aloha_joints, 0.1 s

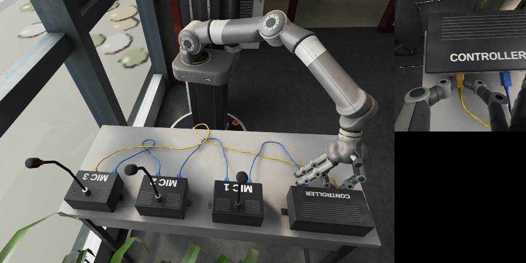R joints -80 69 -49 53 13 60 117, 550 657 51, 46 8 -88, 11 -99 -3, 10, tips 0 -18 174, 30 126 156, 0 15 175, -30 125 157. Torso joints 655. Base. Camera 1076 400 831, -61 -27 -74, -32 95 -8
[-1.399, 1.204, -0.861, 0.928, 0.233, 1.048, 2.050, 0.06, 0.000, -0.018, 0.174, 0.030, 0.126, 0.156, 0.000, 0.015, 0.175, -0.030, 0.125, 0.157, 0.655, 0.000, 0.000, 0.000]

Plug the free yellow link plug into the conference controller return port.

[-1.403, 1.201, -0.862, 0.942, 0.235, 1.032, 2.052, 0.00, 0.000, 0.007, 0.161, 0.030, 0.126, 0.156, 0.000, -0.023, 0.154, -0.030, 0.125, 0.156, 0.655, 0.000, 0.000, -0.001]
